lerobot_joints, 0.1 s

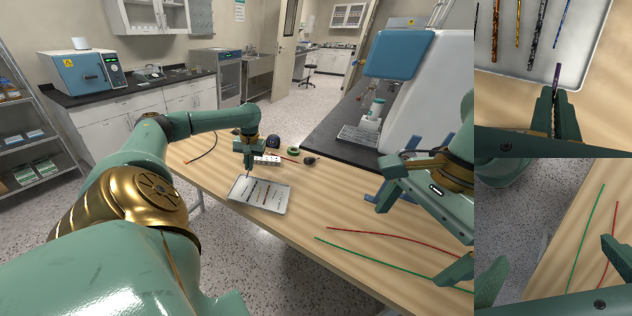R joints 120 -6 -97 74 -101 106 -110, 447 97 228, 0 0 -100, 43 90 0, 110. L joints 47 81 -42 88 116 -103 77, 429 555 64, 3 -2 -100, -66 75 -3, 5. Torso joints 300. Camera 123 78 503, 38 72 -57, 88 -47 0
{"right_j1.pos": 120.1, "right_j2.pos": -6.0, "right_j3.pos": -96.7, "right_j4.pos": 74.1, "right_j5.pos": -100.8, "right_j6.pos": 106.2, "right_j7.pos": -110.1, "right_grip.pos": 100, "left_j1.pos": 47.5, "left_j2.pos": 81.2, "left_j3.pos": -41.8, "left_j4.pos": 87.7, "left_j5.pos": 116.2, "left_j6.pos": -102.9, "left_j7.pos": 76.9, "left_grip.pos": 5, "t1.pos": 299.9}

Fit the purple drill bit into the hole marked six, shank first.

{"right_j1.pos": 120.1, "right_j2.pos": -5.9, "right_j3.pos": -96.7, "right_j4.pos": 74.1, "right_j5.pos": -100.8, "right_j6.pos": 106.2, "right_j7.pos": -110.1, "right_grip.pos": 100, "left_j1.pos": 45.2, "left_j2.pos": 83.4, "left_j3.pos": -41.0, "left_j4.pos": 92.5, "left_j5.pos": 105.1, "left_j6.pos": -91.9, "left_j7.pos": 75.3, "left_grip.pos": 5, "t1.pos": 299.9}
